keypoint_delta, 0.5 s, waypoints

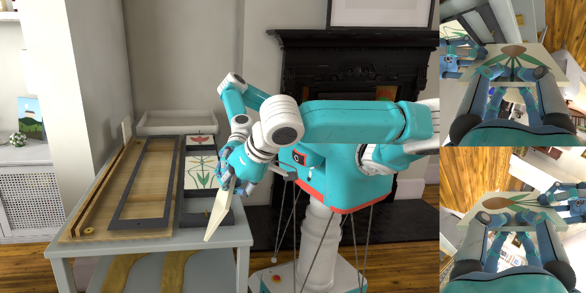R 21 339 640, -23 35 -91, -42 -87 -23, 11, tips 0 -13 122, 14 0 122, 0 11 122, -11 0 122. L 28 308 555, -36 82 44, 46 56 -69, 10, tips 0 11 122, 12 0 121, 0 -13 123, -12 0 122. Base. Camera 562, 0 36 93, 100 0 0

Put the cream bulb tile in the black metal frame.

R500500499495491499504509504t500528478i462500463m500462462r539500461 L502496498504505493496495507t500506500i505500500m500495500r494500500 B499500500
